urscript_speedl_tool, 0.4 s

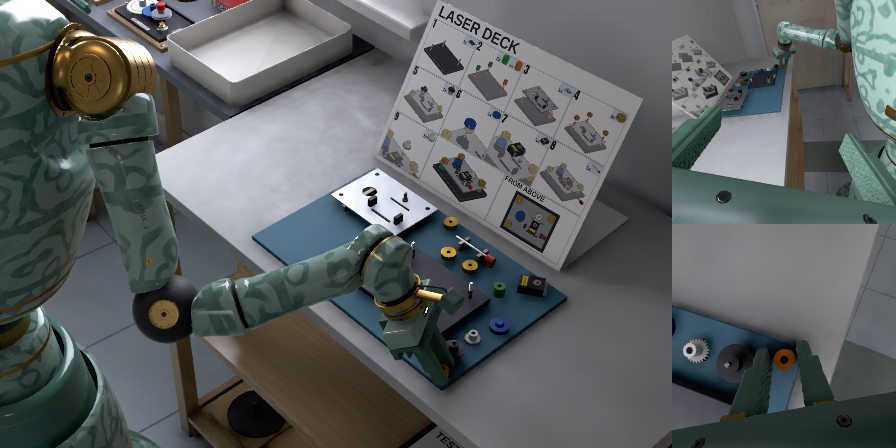R 148 1168 1039, 45 88 -15, -32 0 -95, 24. L -468 939 1585, 72 22 -66, -68 39 -62, 110. Base. Camera 1195, 0 65 76, 100 0 0

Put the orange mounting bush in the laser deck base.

speedl(in_tool([0.000, -0.001, 0.001, 0.00, 0.00, 0.00]), a=5) # right
rq_move(254) # right
speedl(in_tool([0.000, 0.000, 0.000, 0.00, 0.00, 0.00]), a=5) # left
rq_move(0) # left
set_base([0.000, 0.000, 0.000])
